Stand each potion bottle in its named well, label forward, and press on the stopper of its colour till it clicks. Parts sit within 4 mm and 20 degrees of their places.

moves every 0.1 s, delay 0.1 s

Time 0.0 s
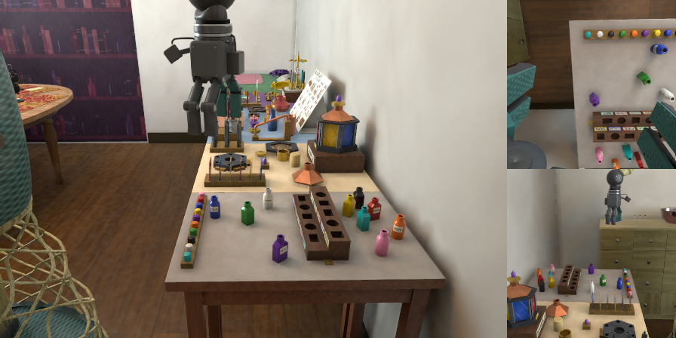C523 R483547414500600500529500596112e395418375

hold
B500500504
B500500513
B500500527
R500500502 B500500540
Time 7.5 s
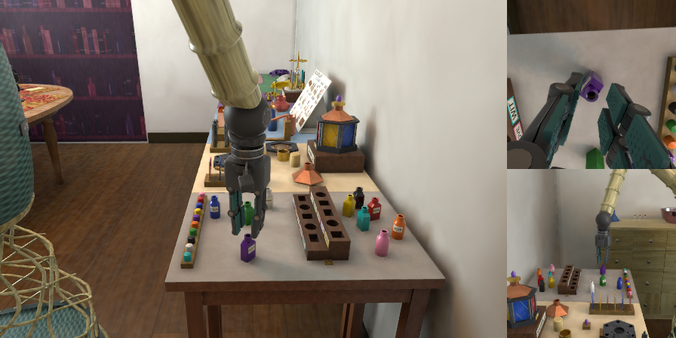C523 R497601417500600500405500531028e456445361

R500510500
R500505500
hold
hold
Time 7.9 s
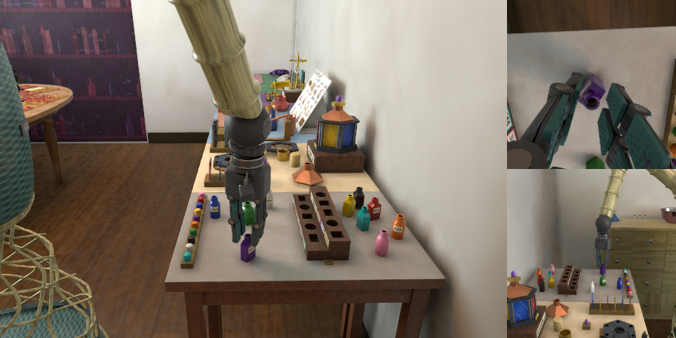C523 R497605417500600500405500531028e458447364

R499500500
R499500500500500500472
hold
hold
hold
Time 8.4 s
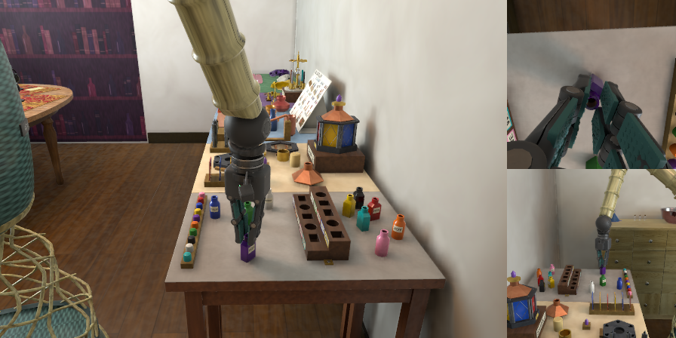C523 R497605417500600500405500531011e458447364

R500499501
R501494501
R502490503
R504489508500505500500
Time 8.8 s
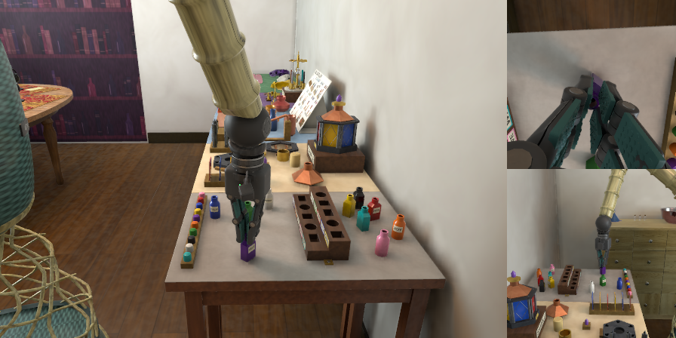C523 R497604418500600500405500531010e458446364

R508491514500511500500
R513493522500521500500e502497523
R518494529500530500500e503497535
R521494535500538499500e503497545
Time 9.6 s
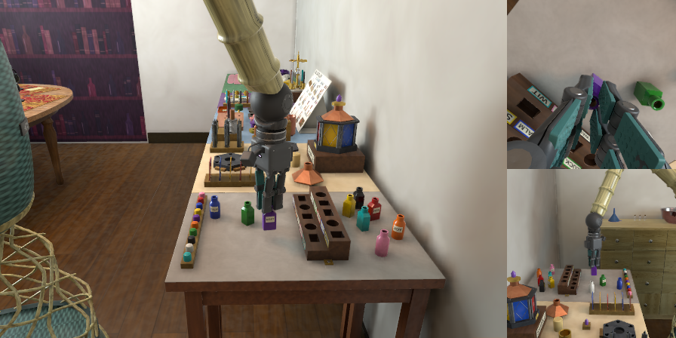C523 R510598439500600499457500590010e458444390

R523496538501545499500e497507549
R523496537501546499500e496509547
R523496537500546499500e495511548
R522497538500545500500e494513550
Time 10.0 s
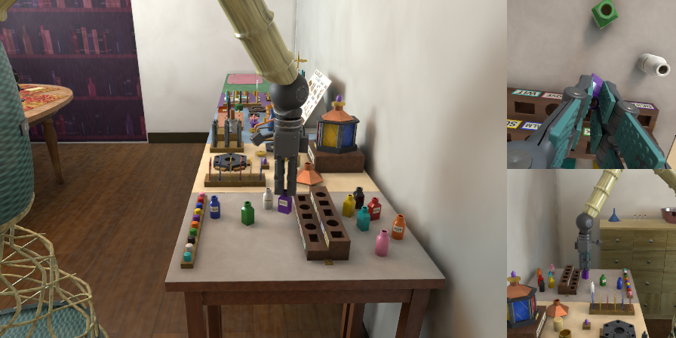C523 R521596455500600500525500597010e457446413

R521498536501545500500e493515549
R519498531501541499500e493514542
R515499525500535499500e494513534
R510499517500525499500
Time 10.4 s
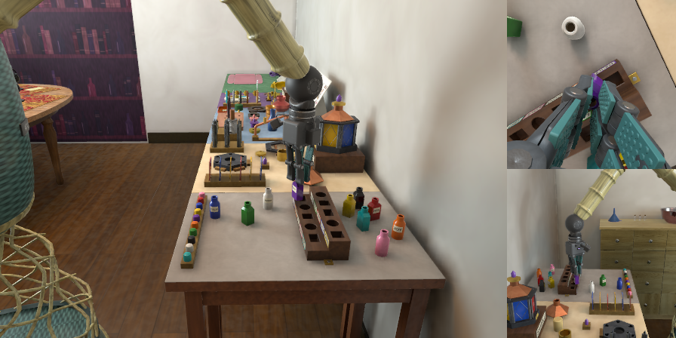C523 R530596470499600500579501561010e454453433

R506500510500515499500
hold
R500499501500502500500
hold
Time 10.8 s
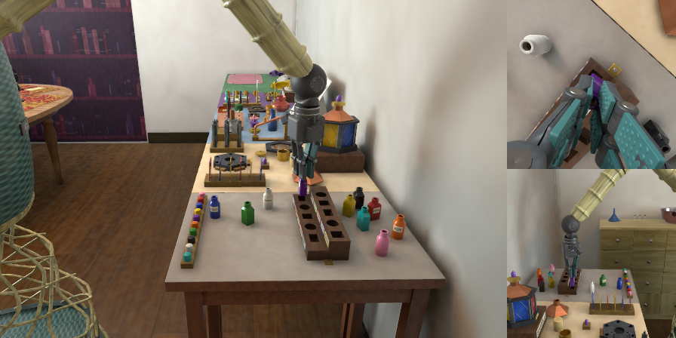C523 R533595475500600500592500539010e453456441

hold
R500504500
R501508499
R501511500
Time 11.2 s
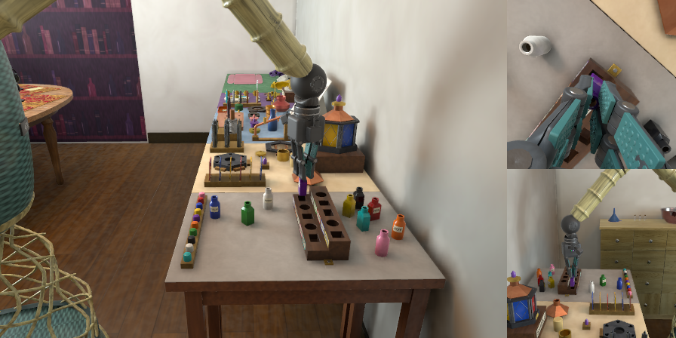C523 R533596476500600500592501538010e453456441

R500512500
R499512500
R500510500
R500506500
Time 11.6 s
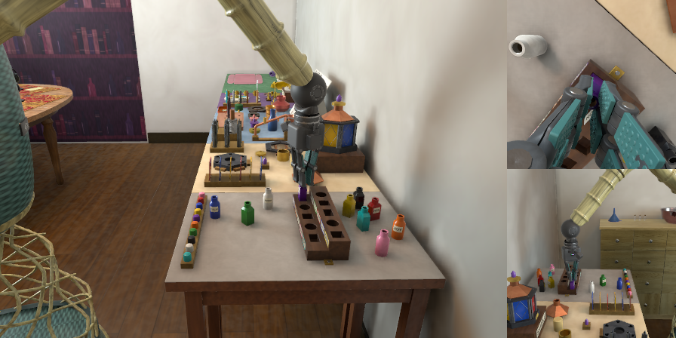C523 R533601475499600500592501538010e455459442

hold
hold
hold
R500500500500500500519
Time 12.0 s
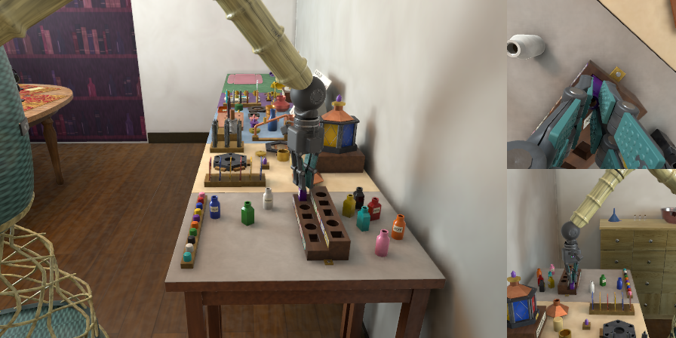C523 R533603475500600500592501538010e455460442

hold
hold
hold
R500498500500499500500
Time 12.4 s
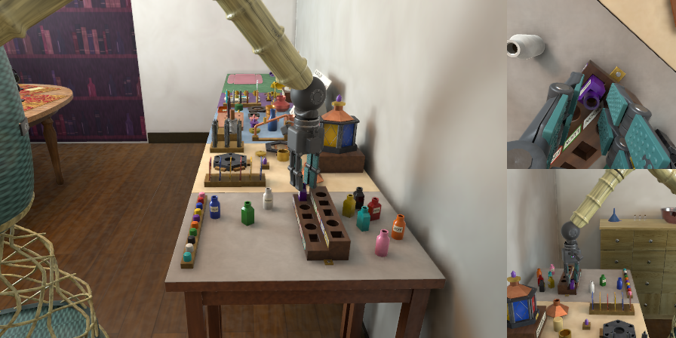C523 R533603475500600500592501538029e456460442

R500491500500497500500
R500484499500494500500
R504481497500489500500
R510484493500484500500
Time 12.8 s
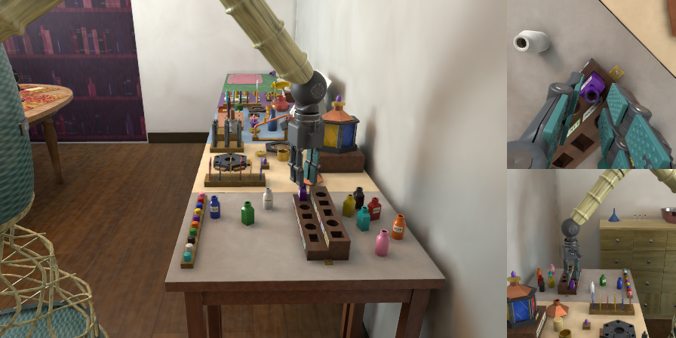C523 R533598475500600500590500545029e455458441

R520491486499480500500
R530495478499477499500
R540499472500475499500
R546501466500475500500
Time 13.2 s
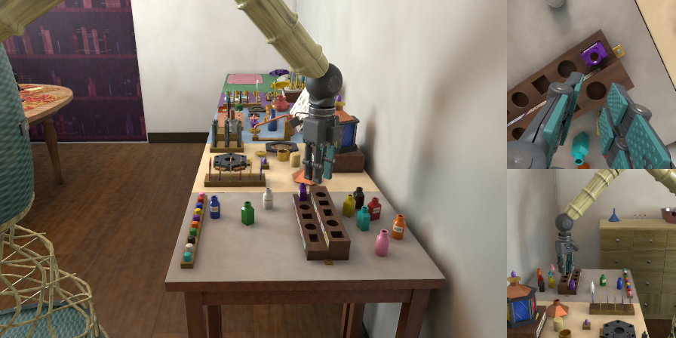C523 R544594468501600499571500570029e459458432

R550504463500476500500
R551505463500476499500e529530462
R551505464499476498500e527533464
R549506465500476498500e524535468
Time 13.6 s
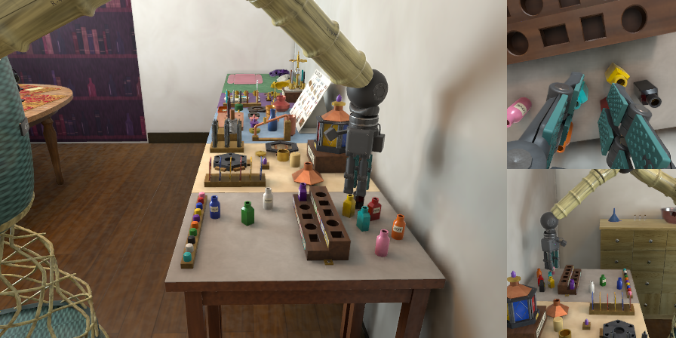C523 R566596452501600499541500591029e472469415

R542506470500478499500e519533474
R533506476500481499500
R523504484500487499500
R514503491500492499500
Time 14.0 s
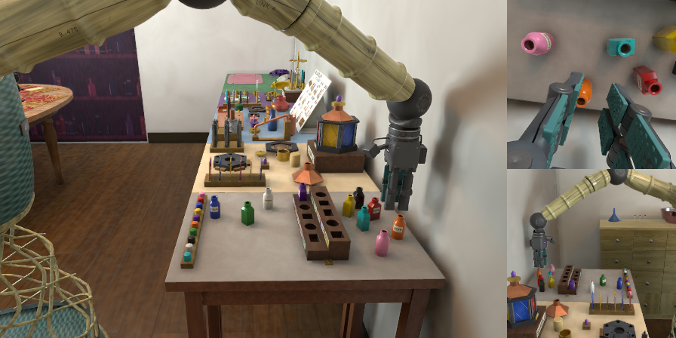C523 R583599439502600500511500599029e481484403

R506501497
hold
R500499501500500499500
hold
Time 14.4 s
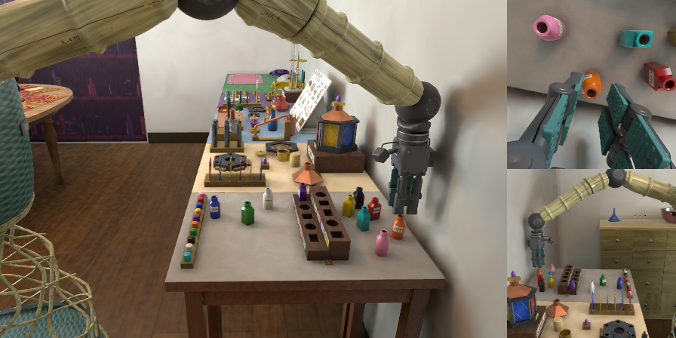C523 R585599438503600500506500600029e483488401

R499501500
R499506500
R500511501
R500513501
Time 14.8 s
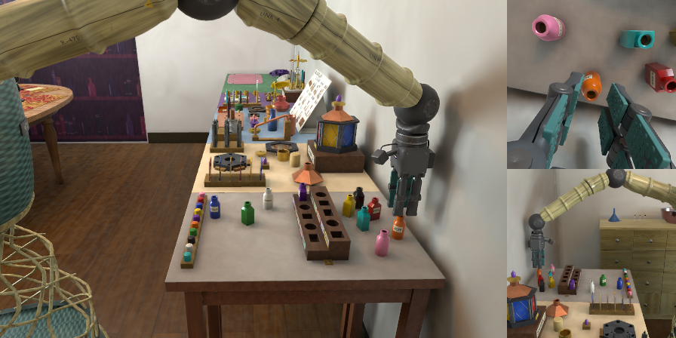C523 R585601438503600500506500600029e483488401

R500510499
R500505499
hold
hold
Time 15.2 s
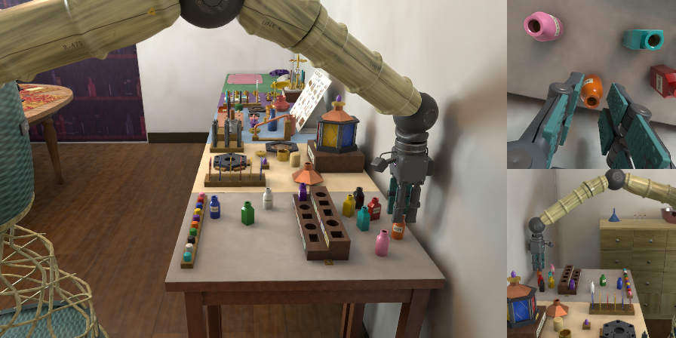C523 R585605438503600500506500600029e484491402

hold
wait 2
R499500500500500500471
hold
R500499500
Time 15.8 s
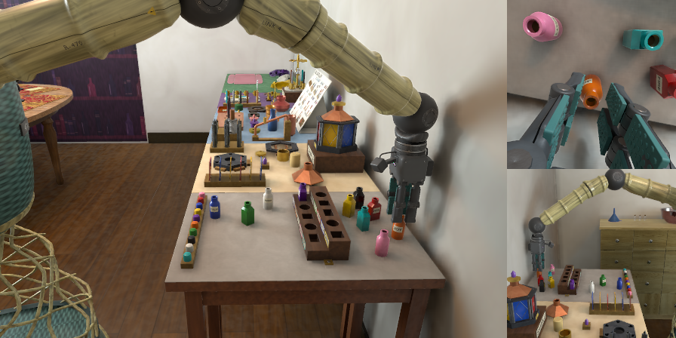C523 R585605438503600500506500600019e483491402

hold
hold
hold
R500494500
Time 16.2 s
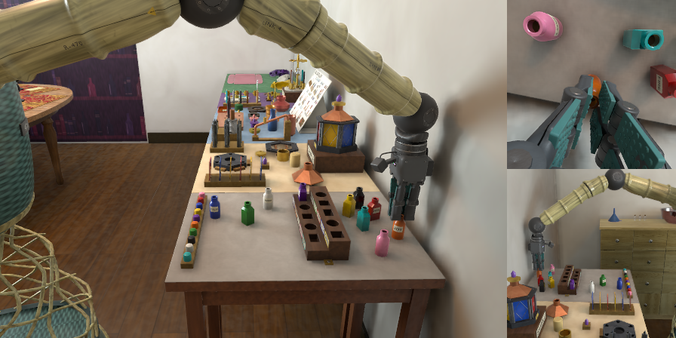C523 R585605438503600500506500600010e484491402

R500486500
R497477502500501500500
R492473504500503500500
R485471507500507500500
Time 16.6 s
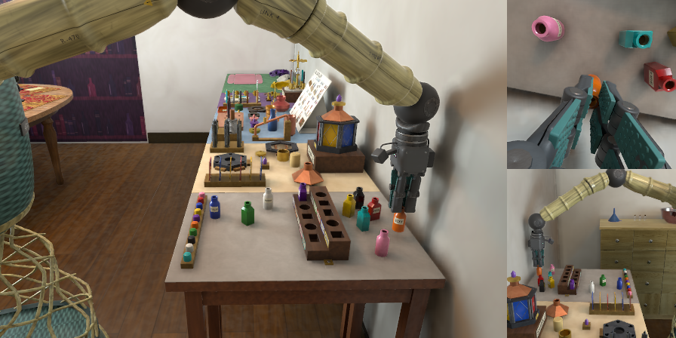C523 R585598438503600500508499600010e482487402

R475472512500512501500
R465474518500516501500
R456479522499519501500
R451484524500521501500e474460519
